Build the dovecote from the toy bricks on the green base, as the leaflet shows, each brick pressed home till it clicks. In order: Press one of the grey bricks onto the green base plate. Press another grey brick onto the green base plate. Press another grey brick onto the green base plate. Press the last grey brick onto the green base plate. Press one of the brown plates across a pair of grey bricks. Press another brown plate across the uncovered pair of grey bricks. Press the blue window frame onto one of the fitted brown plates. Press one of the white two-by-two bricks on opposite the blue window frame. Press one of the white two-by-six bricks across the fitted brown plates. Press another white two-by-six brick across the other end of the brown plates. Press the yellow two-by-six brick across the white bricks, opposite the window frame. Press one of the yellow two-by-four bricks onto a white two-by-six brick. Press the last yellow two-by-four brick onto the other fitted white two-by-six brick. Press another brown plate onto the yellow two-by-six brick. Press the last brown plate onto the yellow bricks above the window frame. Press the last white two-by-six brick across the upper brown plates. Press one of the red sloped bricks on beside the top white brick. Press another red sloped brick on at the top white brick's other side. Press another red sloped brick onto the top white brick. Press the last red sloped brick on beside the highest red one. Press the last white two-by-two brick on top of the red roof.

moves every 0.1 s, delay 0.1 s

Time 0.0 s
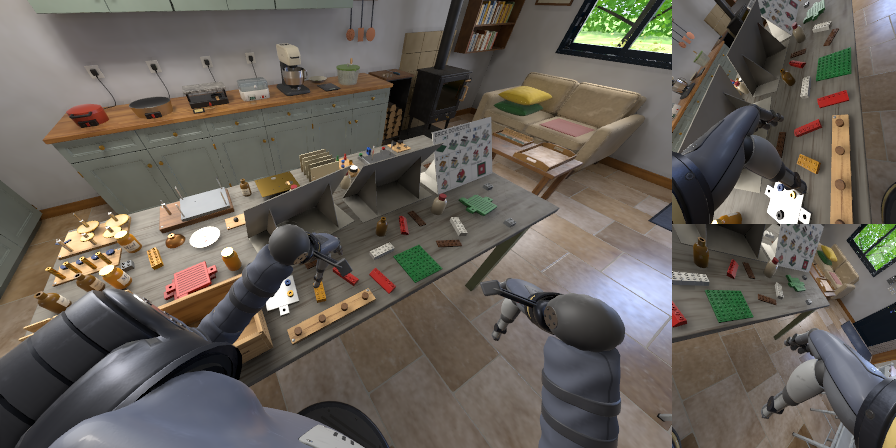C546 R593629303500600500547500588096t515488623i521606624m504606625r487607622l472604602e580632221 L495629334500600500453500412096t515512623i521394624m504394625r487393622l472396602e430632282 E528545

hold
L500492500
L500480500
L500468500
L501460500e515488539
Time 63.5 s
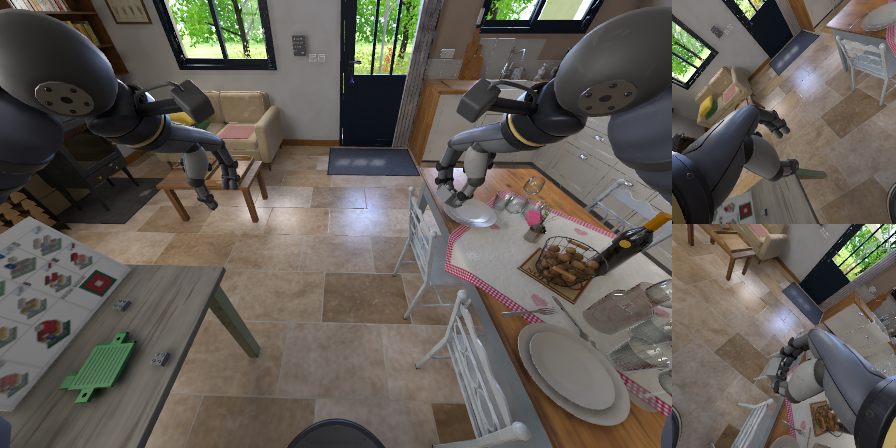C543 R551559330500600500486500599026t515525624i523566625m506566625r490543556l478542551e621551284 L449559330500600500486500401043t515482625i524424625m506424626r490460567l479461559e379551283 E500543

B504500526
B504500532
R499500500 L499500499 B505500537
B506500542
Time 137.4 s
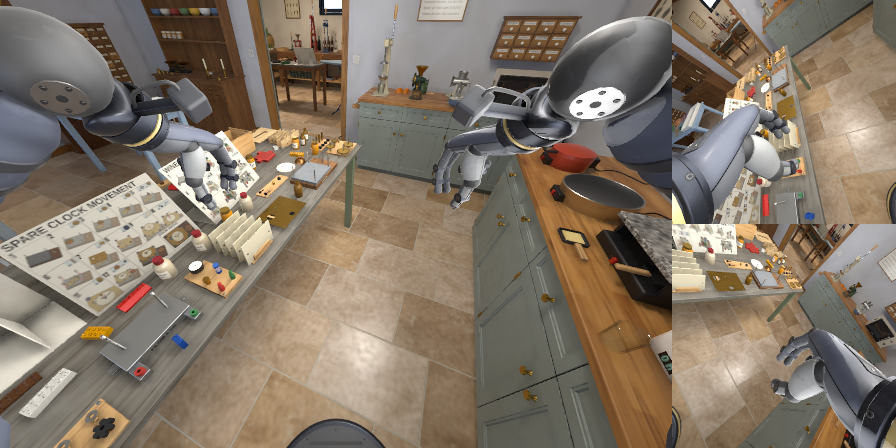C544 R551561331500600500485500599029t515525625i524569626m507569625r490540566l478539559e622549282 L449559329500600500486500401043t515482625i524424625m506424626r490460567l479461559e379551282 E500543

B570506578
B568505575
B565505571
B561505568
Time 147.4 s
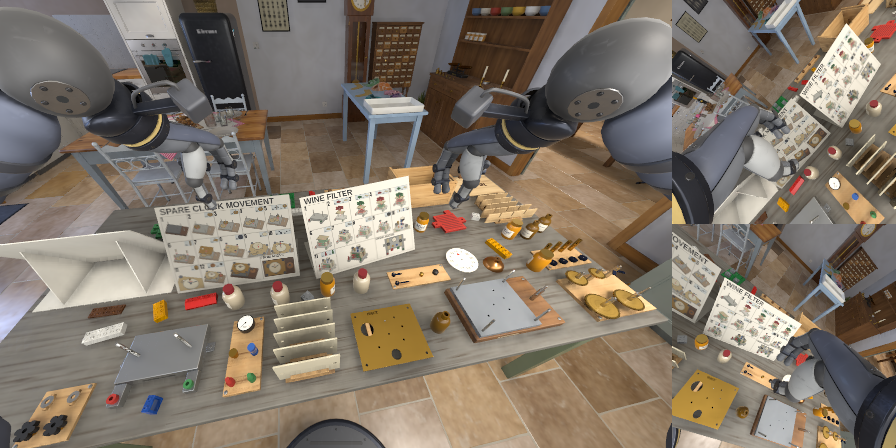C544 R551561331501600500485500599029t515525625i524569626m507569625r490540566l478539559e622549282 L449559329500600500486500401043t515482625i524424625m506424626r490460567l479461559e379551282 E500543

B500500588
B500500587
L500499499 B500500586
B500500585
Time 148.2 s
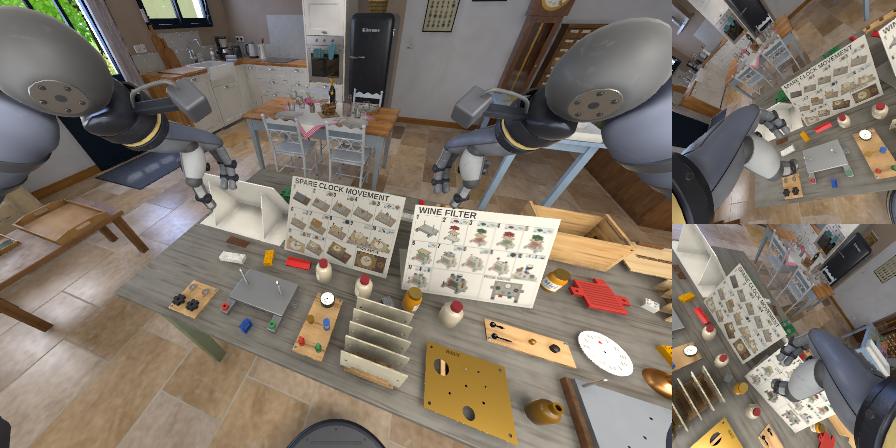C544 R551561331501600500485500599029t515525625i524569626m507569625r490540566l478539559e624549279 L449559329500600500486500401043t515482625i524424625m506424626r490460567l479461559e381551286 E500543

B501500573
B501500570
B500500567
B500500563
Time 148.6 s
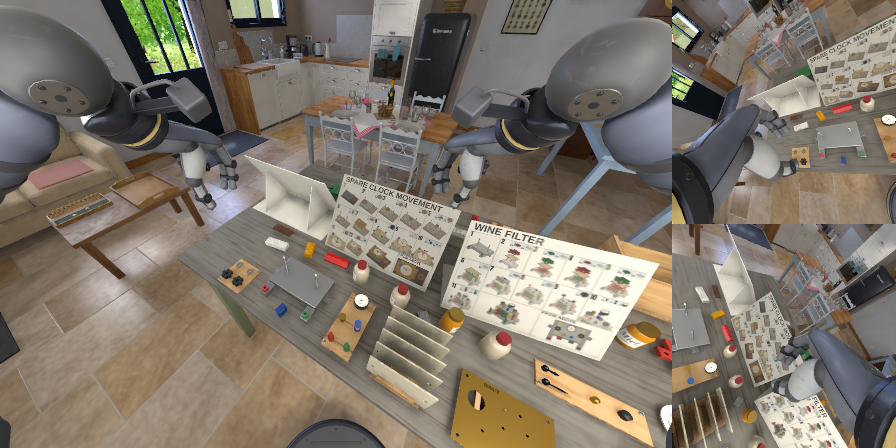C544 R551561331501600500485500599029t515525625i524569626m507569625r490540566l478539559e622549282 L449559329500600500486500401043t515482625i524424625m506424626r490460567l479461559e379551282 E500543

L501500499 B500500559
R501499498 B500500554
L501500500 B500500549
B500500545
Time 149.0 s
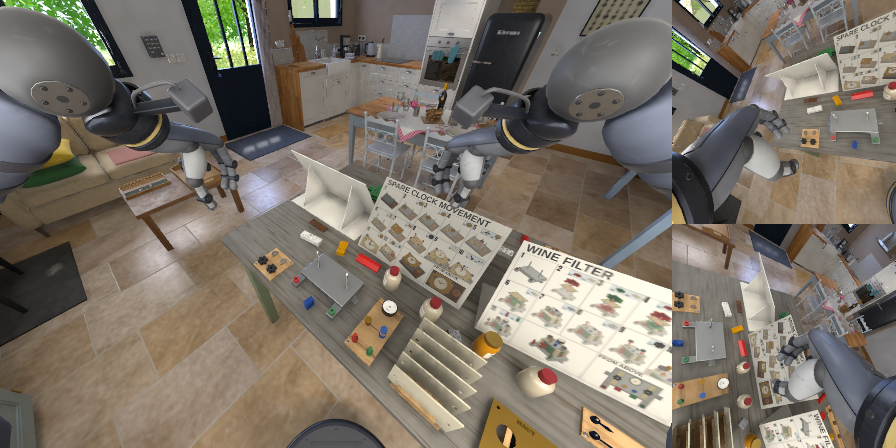C544 R551560331501600500485500599029t515525625i524569626m507569625r490540566l478539559e623549282 L449559329501600500486500401043t515482625i524424625m506424626r490460567l479461559e379551283 E500543

B500500540
B500500535
B500500529
R501500500 L501500500 B500500524
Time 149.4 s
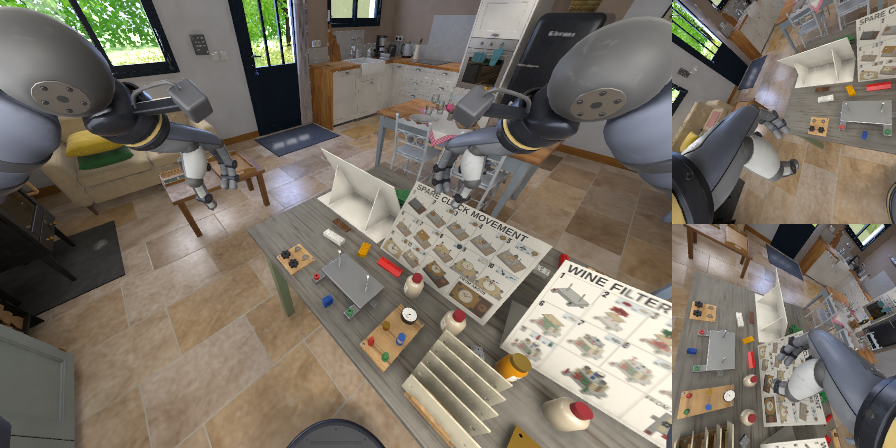C544 R551560331501600500485500599029t515525625i524569626m507569625r490540566l478539559e623549282 L449559330501600500486500401043t515482625i524424625m506424626r490460567l479461559e379551283 E500543

B500500519
B500500513
R501500499 L501500500 B500500508
R501500499
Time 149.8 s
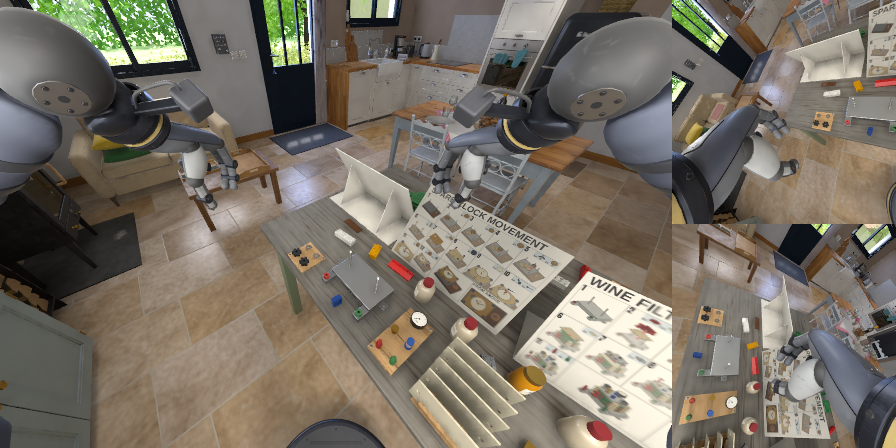C544 R551560331501600500485500599029t515525625i524569626m507569625r490540566l478539559e623549282 L449559330500600500486500401043t515482625i524424625m506424626r490460567l479461559e379551283 E500543

hold
hold
R506510496500492500500t500494500i500506500m500506500 L510516502500497500500t500494500i500505500m500506500
R513521492500483500500t500493500i500507500m500507500 L521533505500493500500
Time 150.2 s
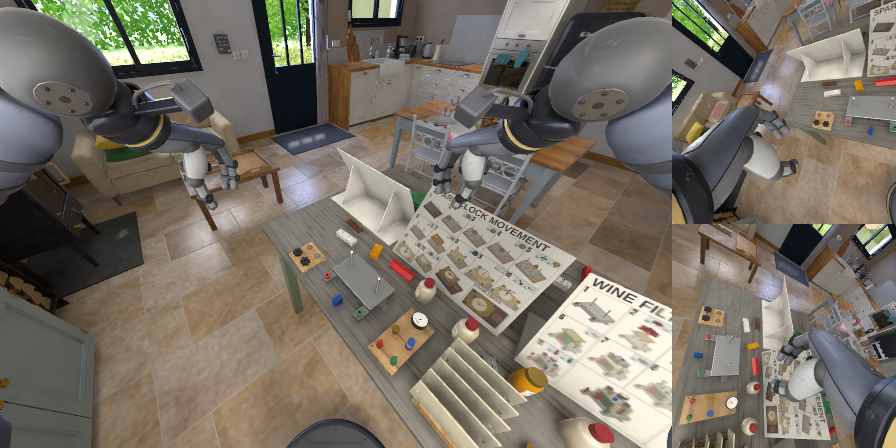C544 R551561330501600500484500599029t515525625i524569626m507569625r490540566l478539559e623549282 L450560330500600500487500401043t515482625i524424625m506424626r490460567l479461559e379551283 E500543

R519529489500477500500 L530545506500491500500t500494500i500505500m500506500
R523533487500474501500 L535550507500490500500t500497499i500501500m500502499r500500499
R523535486500473501500 L535554507500489500500t501490497i500505499m500505498r500500498l500500499
R521536486500472501500 L534555507500489500500t500497500i500501500m500502500r500500499l500501500
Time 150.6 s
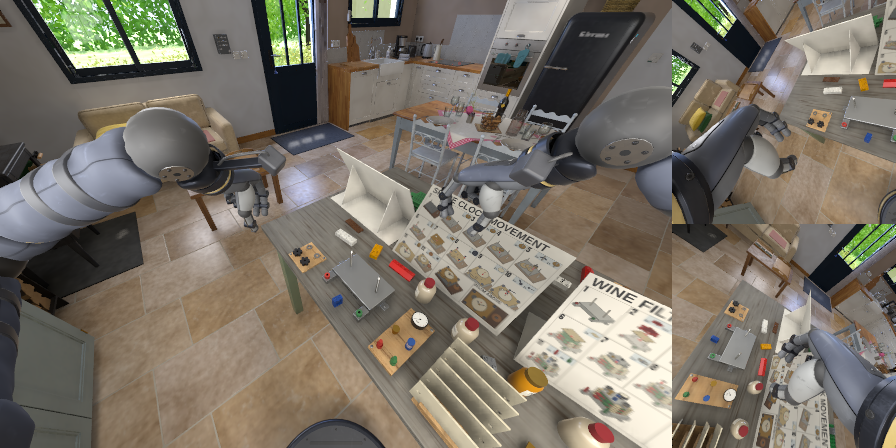C544 R560576325501600500447500585042t515518625i524576626m507576625r490540566l478539559e634558262 L464583333500600500502500400028t515473624i524430625m506431625r490460566l479461559e389560294 E500543

R520536487500472500500 L533555507500489500500t500493499i500504499m500504499r500500498l500500499e533524524
R520535487500472500500 L532555507500489500500t499505502i500499501m500498501r500500501l500500501e535525521
R521535487500471500500 L532555507501489500500t499505501e534528517
R522536487500471500500 L533555507501489500500e536531514
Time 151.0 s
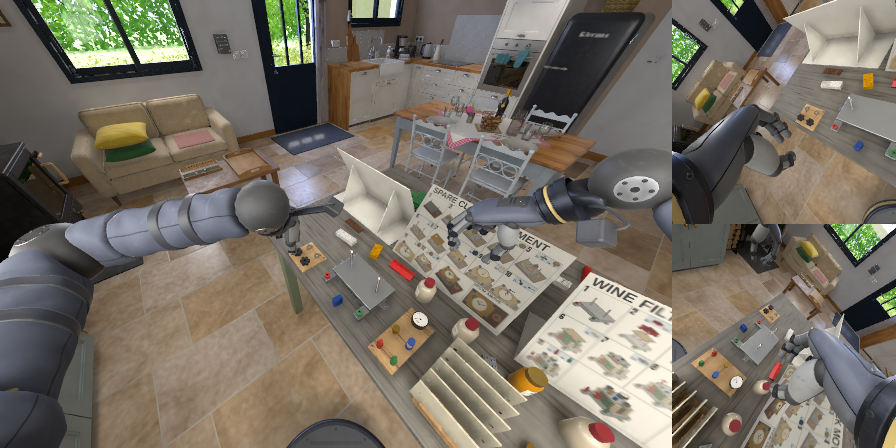C544 R569591319501600500417500556043t515518625i524576626m507576625r490540566l478539559e638559247 L478606336500600500519500402026t515473624i524431626m506432625r490460566l479461559e404571303 E500543

R521536487500472500500 L533556507500489500500t500502500e540530512
R521536487500472500500 L532556507500489500500
R521536487500471500500 L531556507500490500500
R521536486500471500500 L530556506500490500500
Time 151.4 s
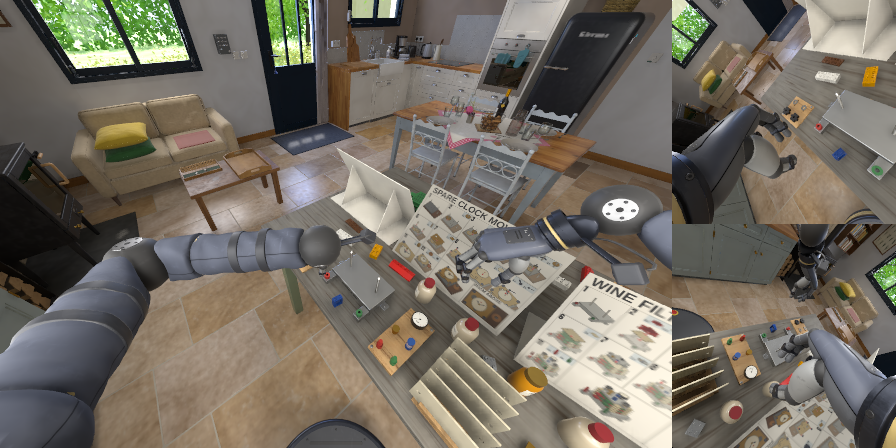C544 R577605314500600500403500523043t515518625i524576626m507576625r490540566l478539559e639559243 L491628339500600500532500405029t515475624i524431626m506431625r490460566l479461560e416581306 E500543

R520536487500471500500 L527555506501489500500e537528498
R520536487500471500500 L523552505501490500500e533525495
R520536488500472500500 L515543504500493500500e524520494
R520536487500472499500 L507533502500496500500e514515494
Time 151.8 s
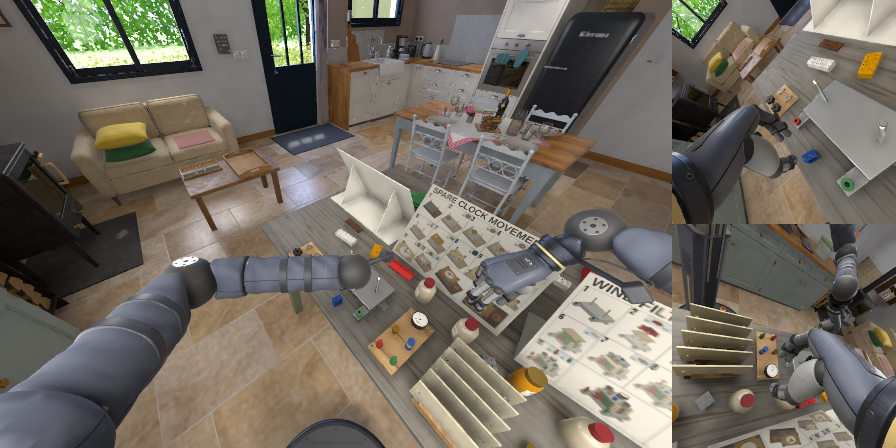C544 R587622308499600500403499475043t515518625i524576626m507576625r490540566l478539559e638562246 L502652341499600499546500411029t515475624i524431626m506431625r490460566l479461560e435595305 E500543

R519536487500472499500 L501518501
R518536487500471500500
R519537488500471500500
R519538488500472499500
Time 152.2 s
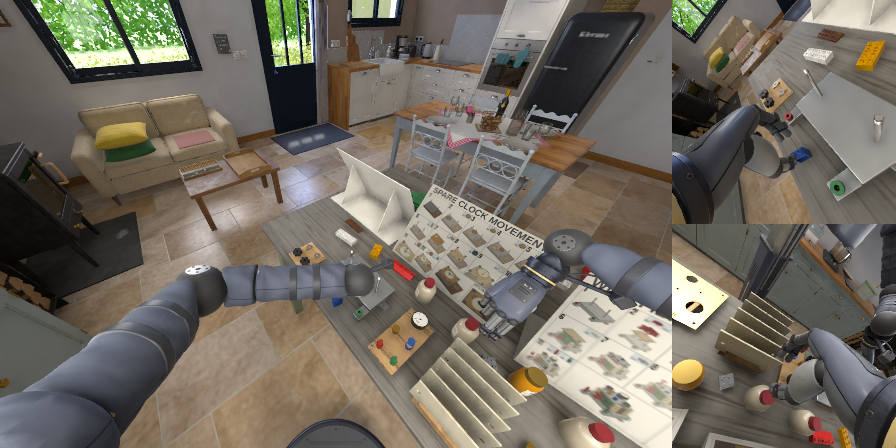C544 R595636303500600500419500442043t515518625i524576626m507576625r490540566l478539559e637566249 L503657342499600500548500412029t515475624i524431626m506431625r490460566l479461560e437597304 E500543

R518537489500472499500e495511513
R517537489500472500500
R516536490500473500500
R513535490500476500500
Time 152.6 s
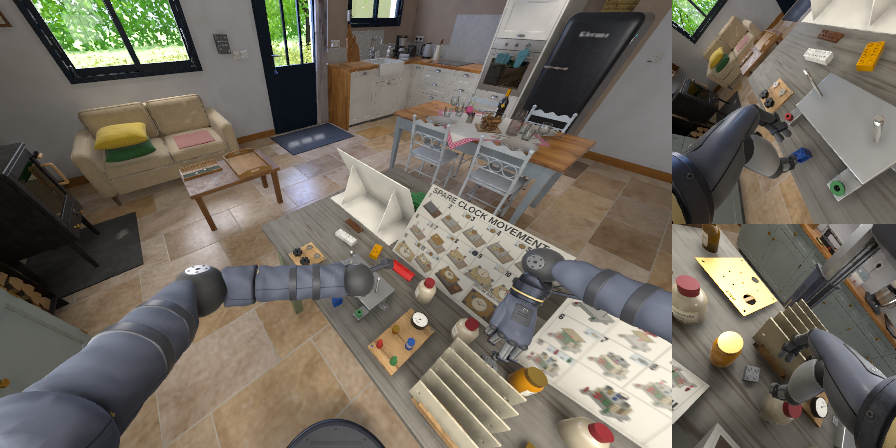C544 R603654298500600499453499412043t515518625i524576626m507576625r490540566l478539559e635574255 L502657342499600500548500412029t515475624i524431626m506431625r490460566l479461560e436597304 E500543

R508530494501482500500
R504524498501489499500
R501514499500495499500
hold
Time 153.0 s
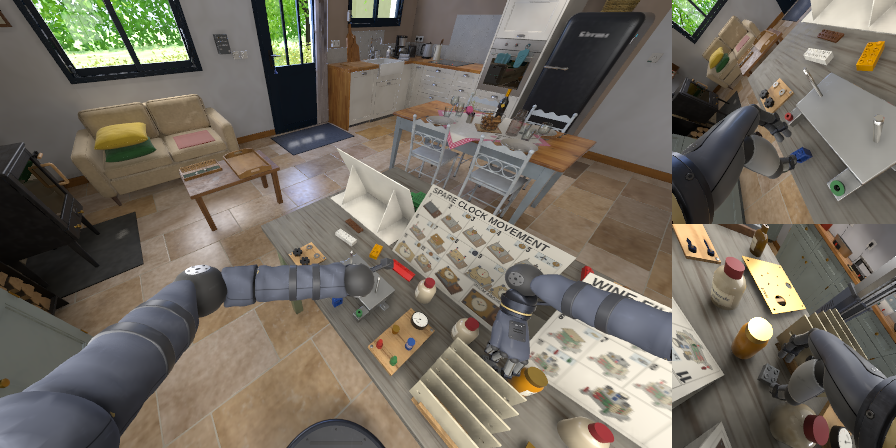C544 R606665296500600500471500404043t515518625i524576626m507576625r490540566l478539559e632578258 L502657342499600500548500412029t515475624i524431626m506431625r490460566l479461560e436597304 E500543

hold
hold
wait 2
R500499501
hold
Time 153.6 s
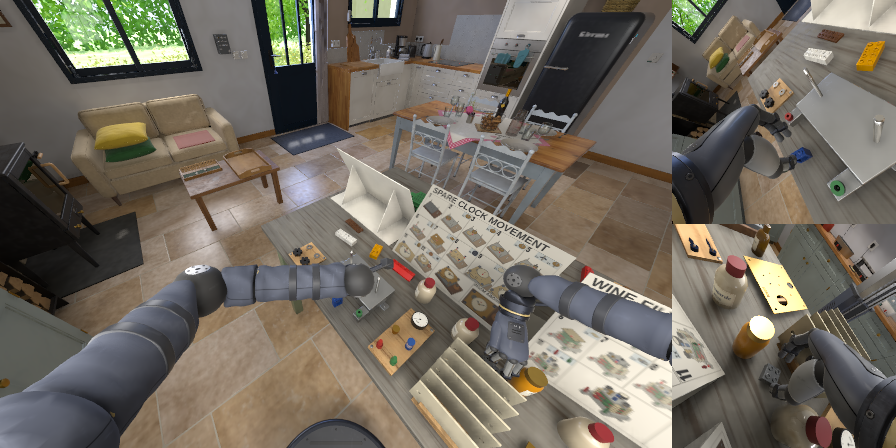C544 R606665296500600500471500404043t515518625i524576626m507576625r490540566l478539559e632578258 L502657342499600500548500412029t515475624i524431626m506431625r490460566l479461560e436597304 E500543

hold
hold
R500506498500499503500
R499513497500499506500
R499517497
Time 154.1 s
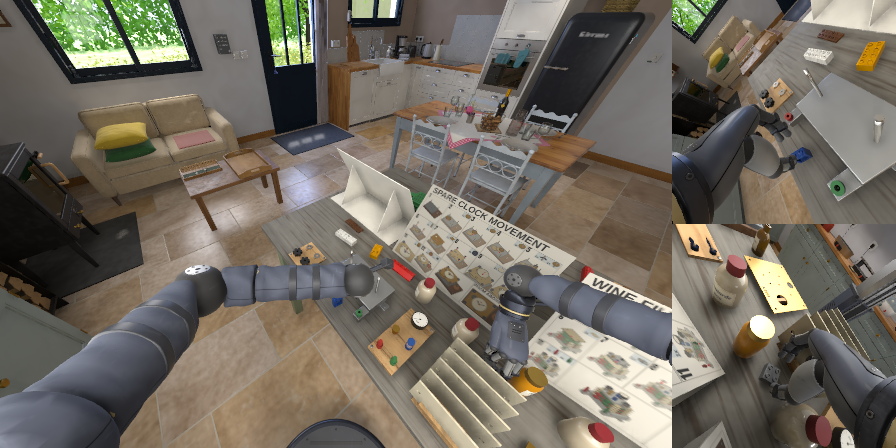C544 R606665296499600500471499404043t515518625i524576626m507576625r490540566l478539559e632578258 L502657342499600500548500412029t515475624i524431626m506431625r490460566l479461560e436597304 E500543

R500517499500500502500t500507500i500495500m500495500
R500516500
R500514500t500507500i500494500m500495500
R500508500t500506500i500494500m500494500
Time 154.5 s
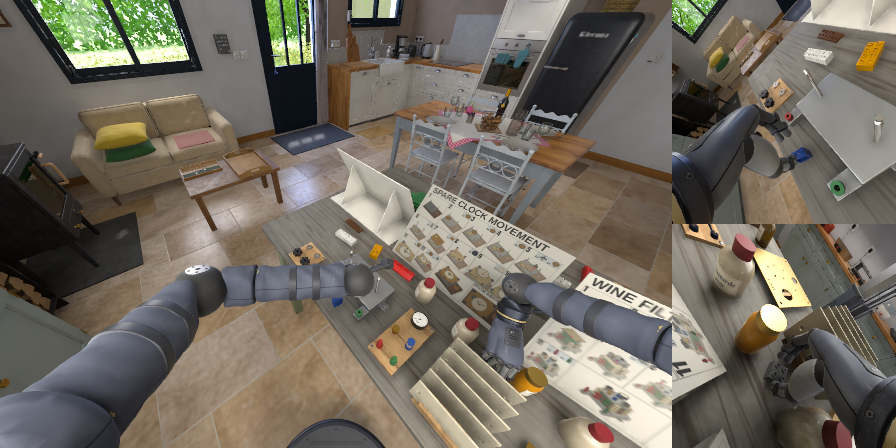C544 R605673295494600499471498404032t515524625i524572626m507572625r490540566l478539559e630583260 L502657342499600500548500412029t515475624i524431626m506431625r490460566l479461560e436597304 E500543

Rt500505500i500494500m500495500
Rt500502499i500499499m500499499
Rt502515496i499494498m499494497r500500499l501501499
Rt503528490i498488496m499488495r500500497l501501497
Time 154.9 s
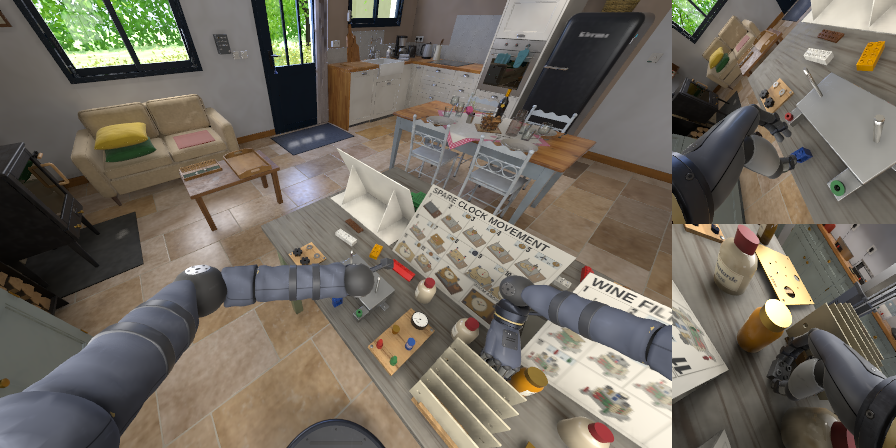C544 R606675295494600500472498404029t515525625i524569625m507569625r490540566l478539559e630583260 L502657342499600500548500412029t515475624i524431626m506431625r490460566l479461560e436597304 E500543

R500497500t504535486i498482495m499484494
R500484500r500500497l501500497
R500470500m499483493r500500497l500500498
R500459500i498482494l500500498
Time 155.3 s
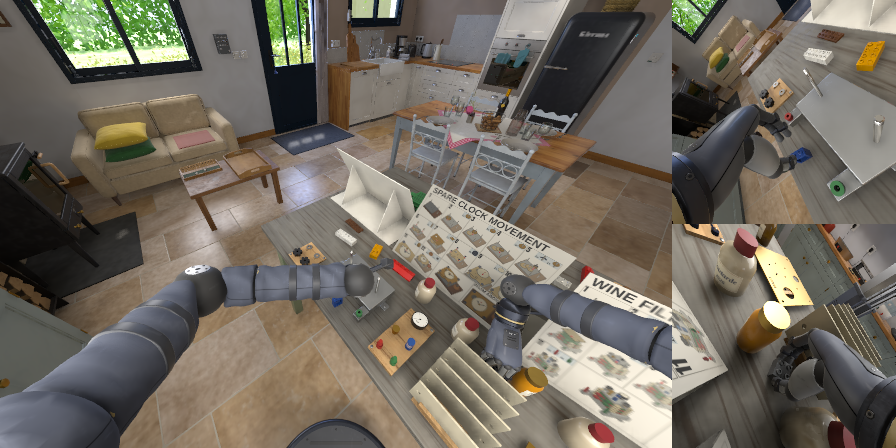C544 R606670295494600500472498404025t515528624i524568625m506569625r490540562l479539556e632580258 L502657342499600500548500412029t515475624i524431626m506431625r490460566l479461560e436597304 E500543

R499455499m500484494r500500497l500500498
R500459500
R500468500r500501497l500501498
R500482500
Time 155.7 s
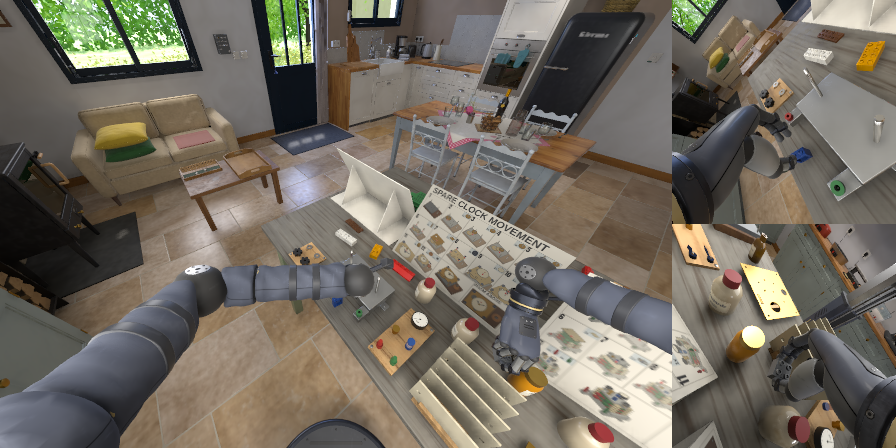C544 R606653295494600500472498404025t515528624i524568625m507568625r490540559l479540554e635573254 L502657342499600500548500412029t515475624i524431626m506431625r490460566l479461560e436597304 E500543

hold
Rr499501498l500501498
hold
hold
Rr500502499
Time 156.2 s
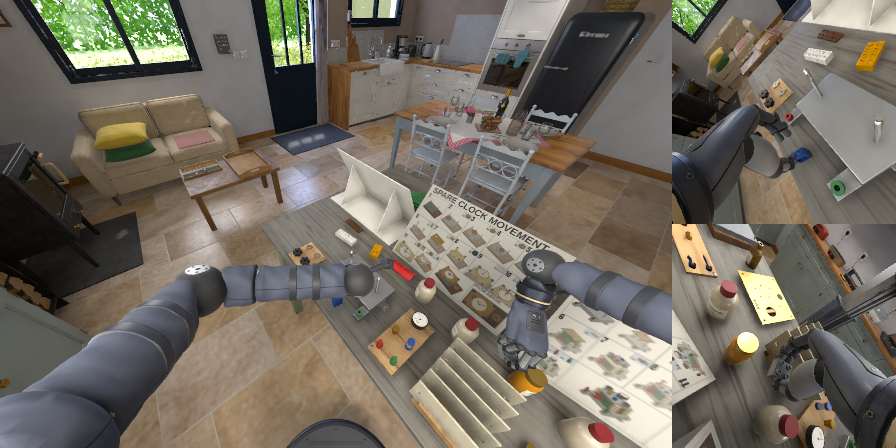C544 R606650295494600500472498404025t515528624i524568625m507568625r490542556l478541551e635572253 L502657342499600500548500412029t515475624i524431626m506431625r490460566l479461560e436597304 E500543

L499504498500499499500
L496512496
L495519496
L496522497
L498521499t500494500i500506500m500505500
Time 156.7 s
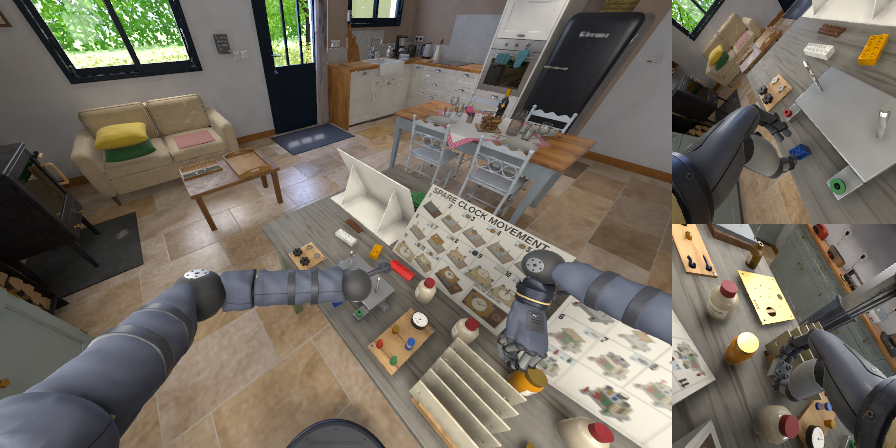C544 R606650295494600500472498404025t515528624i524568625m507568625r490543556l478541551e635572254 L501662341500600500548500413029t515475624i524431626m506431625r490460566l479461560e435600302 E500543

L499518499
L500512500i500507500m500505500
L500506499t500496500i500507500m500505500
Lt500496500i500507500m500505500
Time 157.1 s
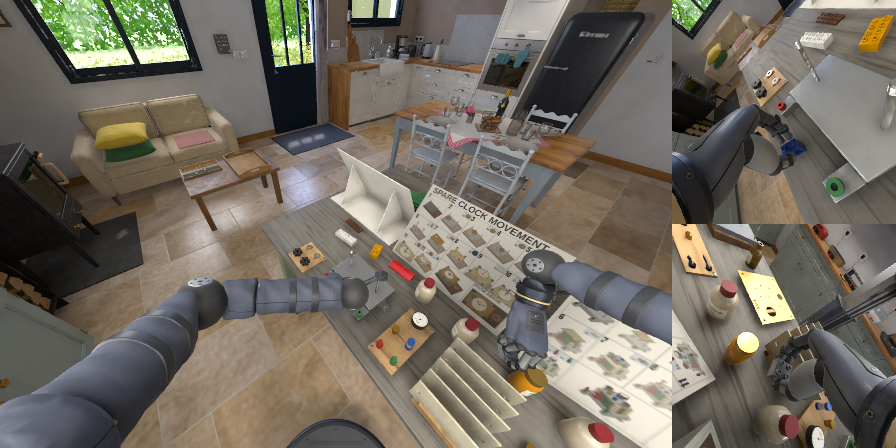C544 R606650295494600500472498404025t515528624i524568625m507568625r490543556l478541551e635572253 L501669340500600500548500412017t515469624i524438626m506437625r490460566l479461560e436603300 E500543

Lt500496500i500507499m500505500
Lt500499500i500503499m500501500
Lt501491497i499505498m500503498r500500499l500500499
Lt502483494i498508497m500506497r500500497l500500497
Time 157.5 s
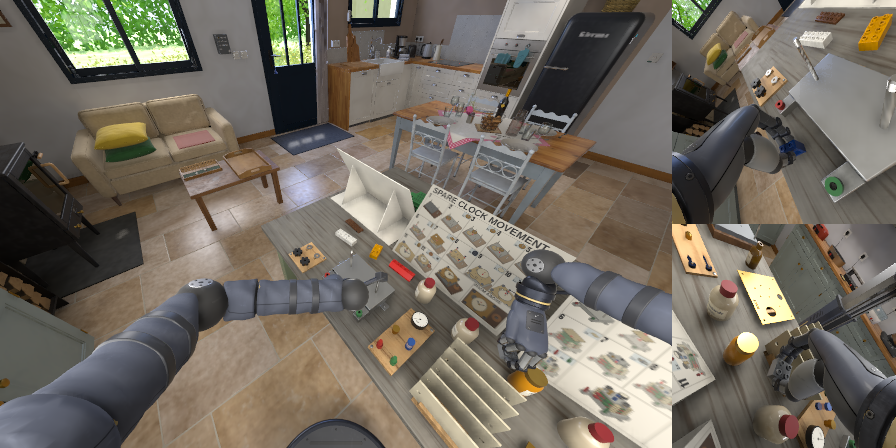C544 R606650295494600500472498404025t515528624i524568625m507568625r490543556l478541551e635572254 L501669340500600500548500412013t515469625i524442626m506440626r490460566l479461560e436603300 E500543

Lt503478492i498510496m500509496l501500497
Li498511496r500500497
Lm499509496r500500497l501499498
Lr500500497l501500498
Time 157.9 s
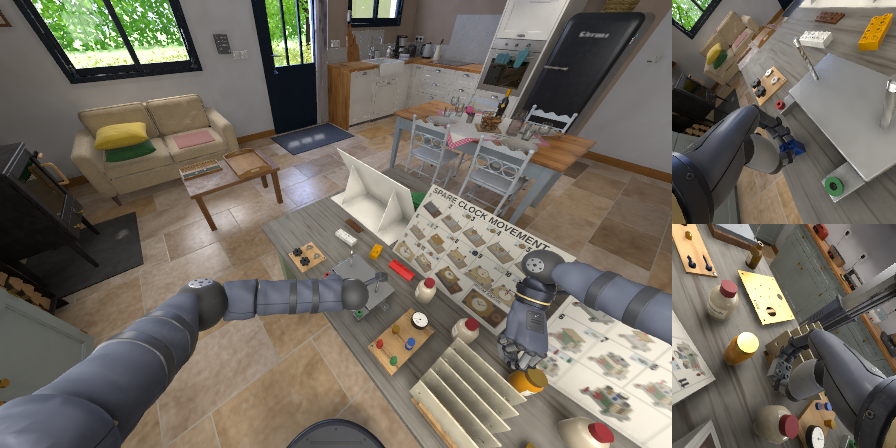C544 R606650295494600500472498404025t515528624i524568625m507568625r490543556l478541551e635572253 L501670340500600500548500412010t515467624i525442626m507440625r490460563l479461557e436603300 E500543

R498493501500504500500 L500491500500501500500r500500497l500500498e498494504
R495482503499513499500 L499477500500502500500r500500497l500500498e494488507
R491471506499521499500 L495462500500504500500e486482509
R487465508499526500500 L490451498500507500500r500499498l500499498e478477510
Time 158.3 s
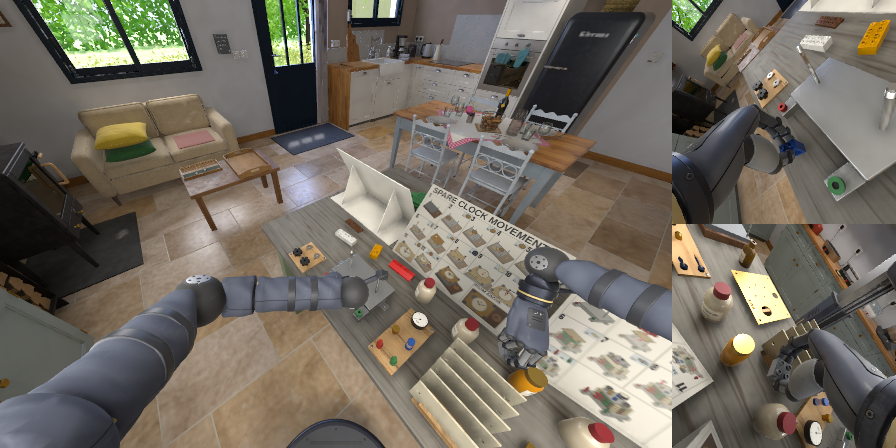C544 R604645296495600500460498409025t515528624i524568625m507568625r490543556l478541551e636570252 L500663340500600500547500412010t515467624i525442626m506440625r491460559l479460554e433599302 E500543

R484463509498528500500 L484445497500509500500e472473509
R482463511498529499500 L480443496500509500500e468471507
R481463512499529499500 L477443496500509500500r499499499l500499499e467470504
R481463512499529500500 L475443496500510500500e466469501
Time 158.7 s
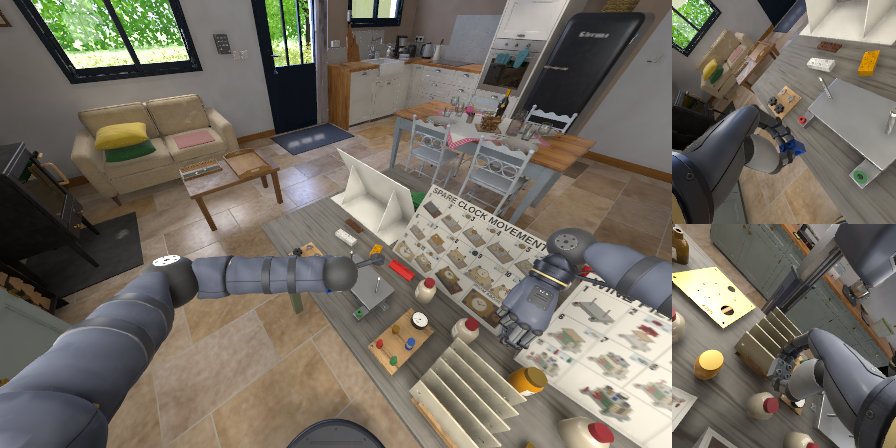C544 R597629301496600500426497433025t515528624i524568625m507568625r490543556l478541551e638564248 L494639339501600501535500406010t515467624i525442626m506440625r491459558l479460552e420587306 E500543

R481464512499529500500 L473443495500510500500e464469497
R481465512498530500500 L472444495499510501500i497512496r500499499l500499499e466468495
R480464512499530500500 L471445495499510501500e468468492
R480464512499529500500 L471445495500509500500e466470488
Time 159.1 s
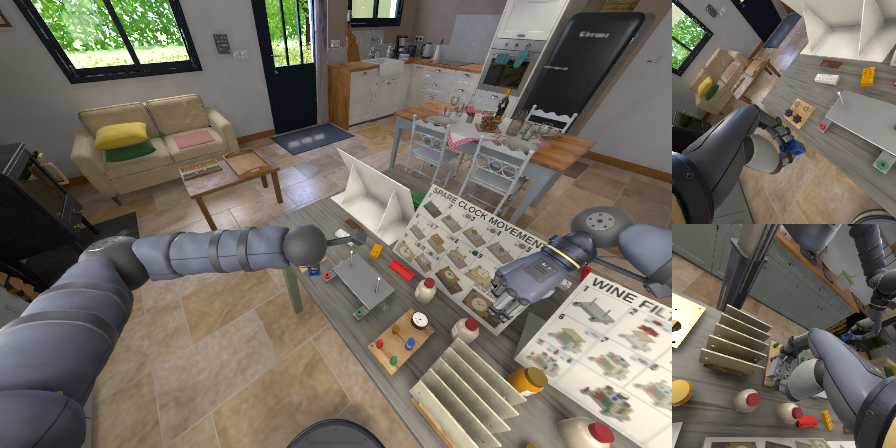C544 R590616305496600499406496465025t515528624i524568625m507568625r490543556l478541551e639561245 L484618337501600501523500403010t515467624i525442626m506440625r490458557l478458551e409577304 E500543

R480465513499529499500 L470446494500509500500e468470485
R479465513499529499500 L469446494499510500500
R479465513499530500500 L469446495499510500500
R479465513500530500500 L469447495500509500500
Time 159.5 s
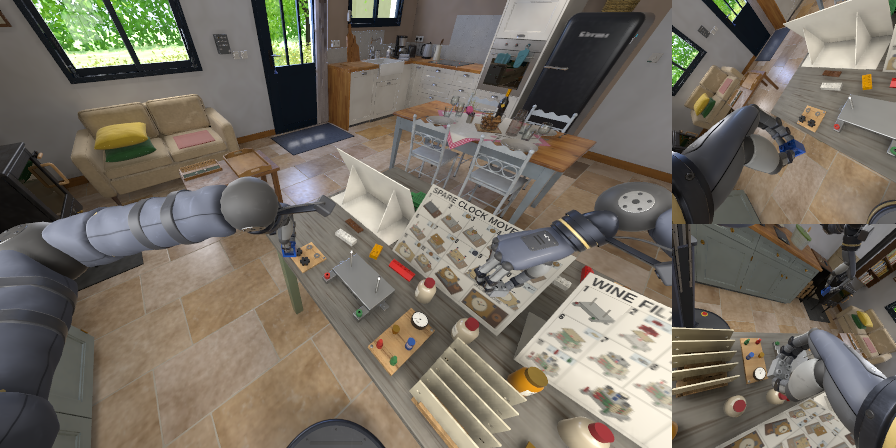C544 R580598312498600499401498513025t515528624i524568625m507568625r490543556l478541551e639558241 L469592334501600500507500400010t515467624i524442626m506440625r490458556l478458551e391561296 E500543

R479465513500529500500 L469447494500509501500
R479465513499529500500t505534486 L468448494500510501500
R478466514499530499500e498500520 L470452495500509500500
R478467514500530499500e496498528 L473458496499508500500
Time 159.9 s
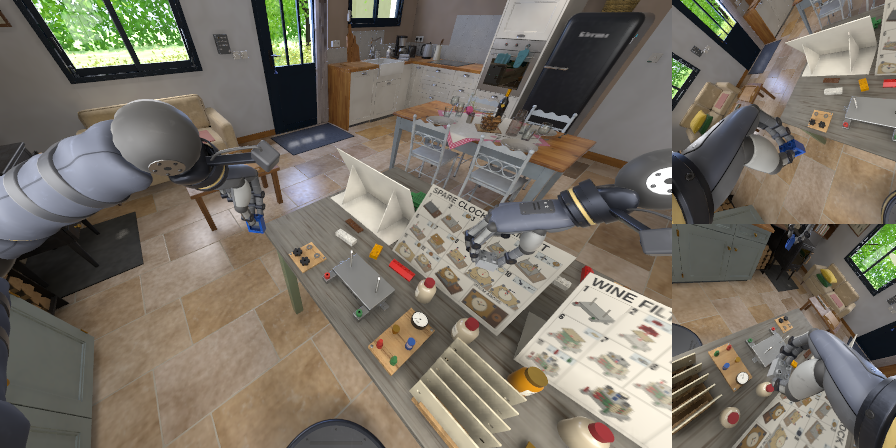C544 R573585317498600500413498549025t515528624i524568625m507568625r490543556l478541551e639558244 L457572332500600501494501400010t515467624i524442626m506440625r490458556l478458551e383554288 E500543

R477467515500530500500e493497536 L481471497499505500500
R477467515499530500500e488496544 L491487499500502500500
R477467515499529500500e483491548
R477469516500529499500e477484551
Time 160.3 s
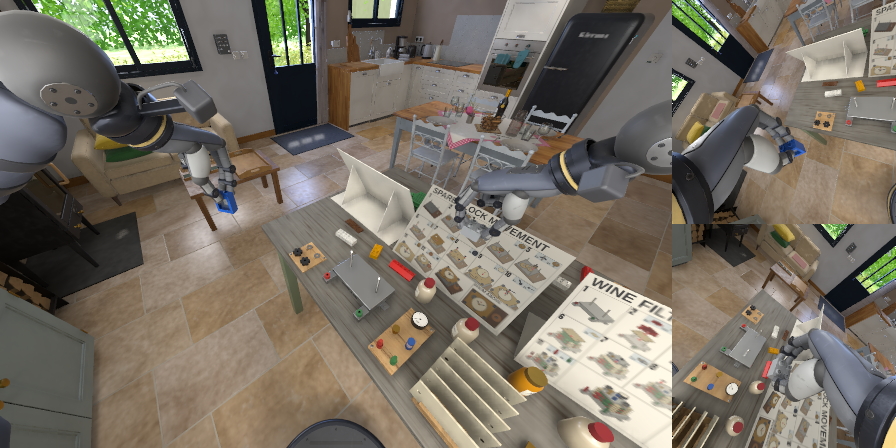C544 R563571323499600500442500582025t515528624i524568625m507568625r490543556l478541551e635557259 L449559330500600500486500401010t515467624i524442626m506440625r490458556l478458551e379550283 E500543

R477475515500528499500
R478484513500525499500
R484492509500517500500
R493497504500508500500
